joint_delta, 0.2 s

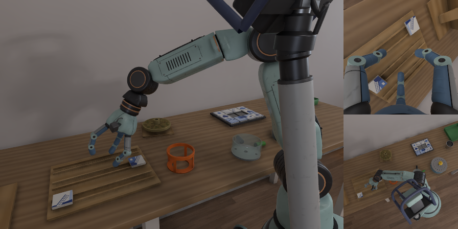R joints -30 2 100 18 41 13, 458 316 895, 22 47 -85, 97 0 25, 71, tips 0 -44 147, 38 22 147, -37 22 147. Torso joints 27. Base. Camera -61 614 1260, 60 -70 -39, -76 -64 -2

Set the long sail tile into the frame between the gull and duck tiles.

R438571427449477585501t500500500i500500500m500500500 B500500500
